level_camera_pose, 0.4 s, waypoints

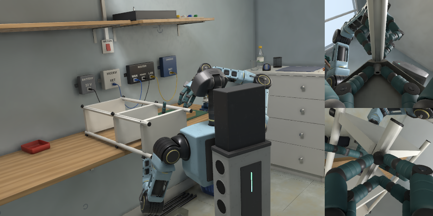R 76 349 1511, -59 68 -43, -16 -62 -76, 10, tips 18 -14 130, 19 13 130, -19 5 127, -19 -5 127. L 53 386 1496, 72 -68 14, -55 -68 -49, 112, tips 19 92 115, 19 -92 115, -19 -14 131, -19 10 131. Base. Camera 1346, -2 23 97, 100 8 0
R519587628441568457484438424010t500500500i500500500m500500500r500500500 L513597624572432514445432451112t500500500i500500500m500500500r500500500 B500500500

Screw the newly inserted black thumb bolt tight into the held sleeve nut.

R519588628441569458467432435000t501531481i500458467m500468474r500532473 Lm500512496r500487494
